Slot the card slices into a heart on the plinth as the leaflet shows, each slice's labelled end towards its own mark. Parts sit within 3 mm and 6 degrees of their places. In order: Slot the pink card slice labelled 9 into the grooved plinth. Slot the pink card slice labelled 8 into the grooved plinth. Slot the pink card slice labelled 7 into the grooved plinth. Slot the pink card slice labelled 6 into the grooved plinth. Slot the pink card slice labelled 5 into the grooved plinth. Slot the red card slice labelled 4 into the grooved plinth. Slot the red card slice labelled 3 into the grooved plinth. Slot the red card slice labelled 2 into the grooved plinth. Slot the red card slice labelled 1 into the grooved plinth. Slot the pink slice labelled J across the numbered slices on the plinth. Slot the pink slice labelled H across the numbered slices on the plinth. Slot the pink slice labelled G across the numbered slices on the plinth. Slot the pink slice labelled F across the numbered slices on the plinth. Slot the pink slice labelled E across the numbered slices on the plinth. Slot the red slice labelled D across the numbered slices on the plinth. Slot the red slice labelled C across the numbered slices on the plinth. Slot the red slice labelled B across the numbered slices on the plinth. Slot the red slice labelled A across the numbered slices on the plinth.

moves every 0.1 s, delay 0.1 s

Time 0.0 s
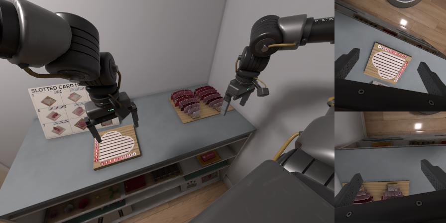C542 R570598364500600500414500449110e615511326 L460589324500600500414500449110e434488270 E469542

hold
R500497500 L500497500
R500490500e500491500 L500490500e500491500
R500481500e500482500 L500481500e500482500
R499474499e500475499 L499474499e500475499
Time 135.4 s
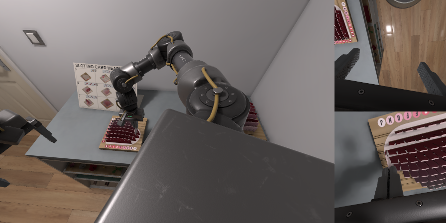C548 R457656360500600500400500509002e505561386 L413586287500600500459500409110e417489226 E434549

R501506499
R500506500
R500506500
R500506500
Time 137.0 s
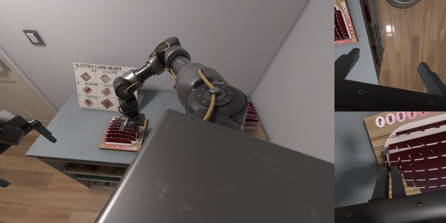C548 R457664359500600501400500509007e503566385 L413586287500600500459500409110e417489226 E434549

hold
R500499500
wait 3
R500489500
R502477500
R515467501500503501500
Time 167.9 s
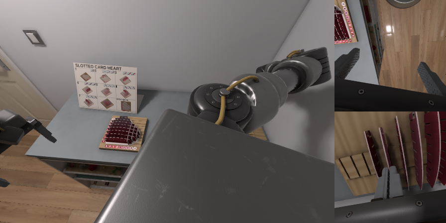C548 R623662391500600500508500600002e602557344 L413586287500600500459500409110e417489226 E434549

R493460499500499500500
R484453497500497500500e504454490
R462462493500493500500e502456490
R441480490500490500500e498462494
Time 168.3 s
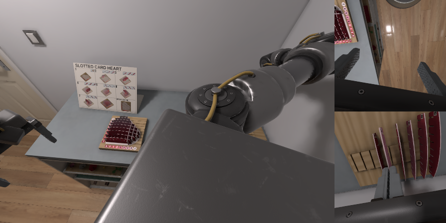C549 R619647391501600500506500600002e603544341 L413586287500600500459500409110e416490226 E434549

R427494488500487501500e495476501
R425499488500485501500e494486505
R425500489500483501500e492495511
R426500489500482501500e490500516
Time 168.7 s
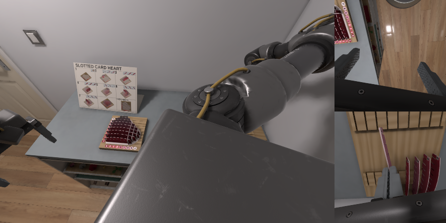C548 R592643386501600501488499599002e603533340 L413586287500600500459500409110e417489226 E434549

R426500488499481501500e486501522
R425501487499479500500e482505528
R427500488500479500500e479508531
R426500489500478500500e473512536
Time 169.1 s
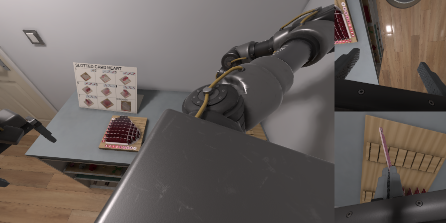C548 R563643382501600500462500592002e597533348 L413586287500600500459500409110e417489226 E434549

R427500489500478501500e467514539
R427501488499478500500e461519542
R427500488499478500500e456524542
R426500488500478500500
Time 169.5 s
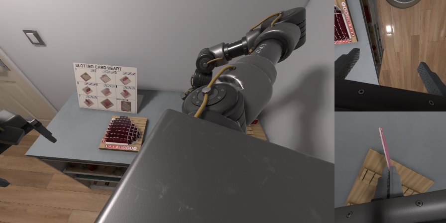C548 R534644377500600500436500577002e585539363 L413586287500600500458500409110e417489226 E434549

R426500488500478501500
R426500488500478500500
R427500488500479500500
R426500488500479500500
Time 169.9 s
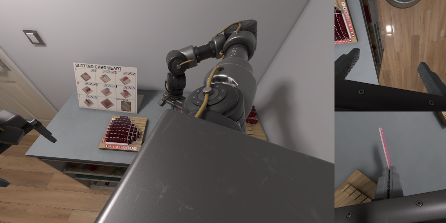C548 R505644372500600500416500555002e563550379 L413586287500600500459500409110e417489226 E434549

R426500488500480500500e424522520
R426500487500481500500e421513514
R426499488500483500500e419501508
R428500487500484500500e420491502
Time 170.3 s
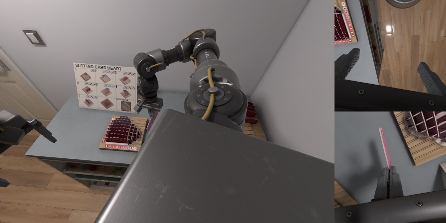C549 R476644368500600500405500530002e534559387 L413586287500600500458500409110e417489226 E434549

R430499488500486500500e422482496
R434499489500488501500e428475491 Le499500500
R447499492501492501500e444478489
R462500495501494501500e461487490
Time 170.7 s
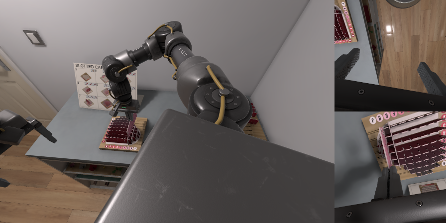C548 R449644363500600500401500512002e503553386 L413586287500600500459500409110e417489226 E434549

R480499497
hold
hold
hold
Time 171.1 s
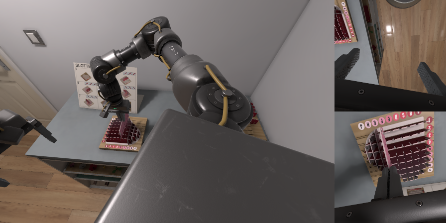C548 R441644362500600500400500509002e492549383 L413586287500600500459500409110e417490226 E434549

R500500499
R500502499
R500504499
R501505500
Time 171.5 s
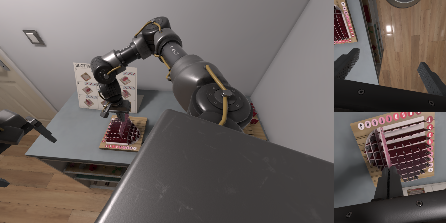C548 R442644362500600501400500509002e493550384 L413586287500600500459500409110e417490226 E434549

R501506500500500499500
R501506500
R500506500
R500506500
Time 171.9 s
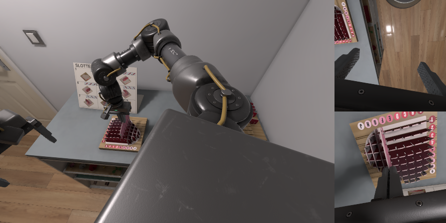C548 R442647362500600500400500509002e491551383 L413586287500600500459500409110e416490226 E434549

R501506500
R501506500
R500506500
R500506500
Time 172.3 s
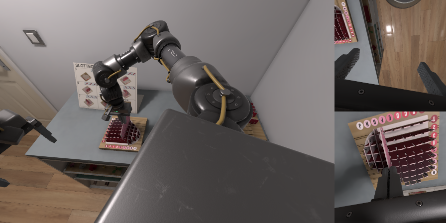C548 R442649362501600500400501509002e491552383 L413586287500600500459500409110e417490226 E434549

R500506500
R500506500
R500506499
R500506499
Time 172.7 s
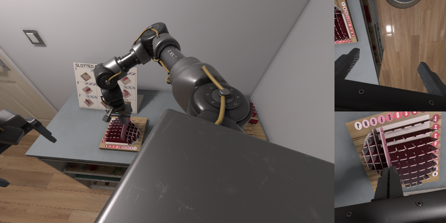C548 R442652363500600501400500509002e491554383 L413586287500600500459500409110e417490226 E434549

R500506499
R500506500
R500506500
R500506500
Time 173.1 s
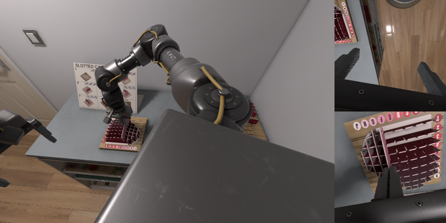C548 R442654362501600500400500509002e490555383 L413586287500600500459500409110e417490226 E434549

R500506500
R500506500
R500506500
R500506499
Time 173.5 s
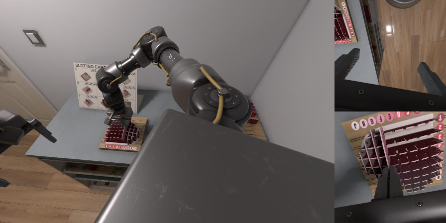C548 R442657363501600500400501509002e490557382 L413586287500600500459500409110e417490226 E434549

R500506499
R500506500
R500506500
R500505500500500500510
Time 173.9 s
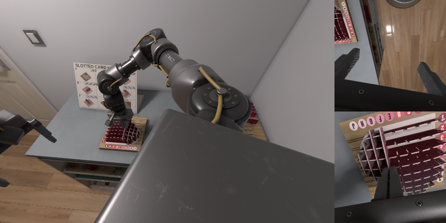C548 R442659362500600501400500509002e490558382 L413586287500600500459500409110e417490226 E434549

R500502500500500500507
hold
hold
hold
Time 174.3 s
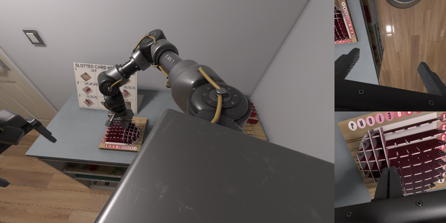C548 R442660362501600500400500509002e489559382 L413586287500600500459500409110e417490226 E434549

hold
hold
hold
R500492499
R500485499
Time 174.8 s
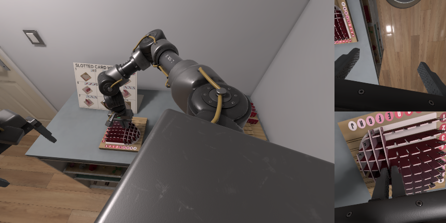C548 R442660362500600500400500509007e489559382 L413586287500600500459500409110e417490226 E434549

R500481500
R501484500
R500489500
hold
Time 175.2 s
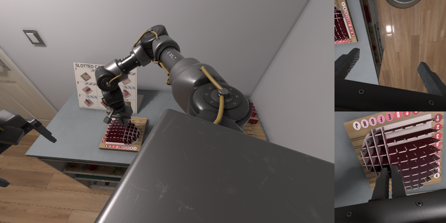C548 R442653363500600501400500509007e491556383 L413586287500600500459500409110e416490226 E434549

hold
hold
B500500495
B500500482
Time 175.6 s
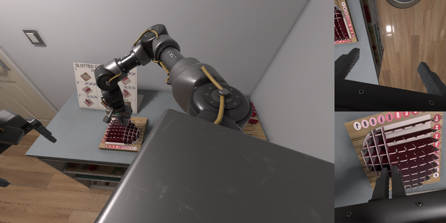C548 R442653362500600500400500509007e491555383 L413586287500600500459500409110e417490226 E434549

R501499500 B500500464
R503500501500501500500 L502500502 B500500447
R503500502 B500500439
B500500438
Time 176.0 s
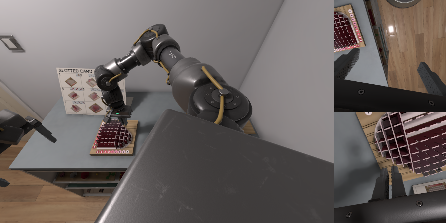C548 R442653363501600501400501509007e487555383 L414586287500600500459500409110e417490224 E434549

L501499500 B500500446
B500500459
B500500479
R498499498 L498500497
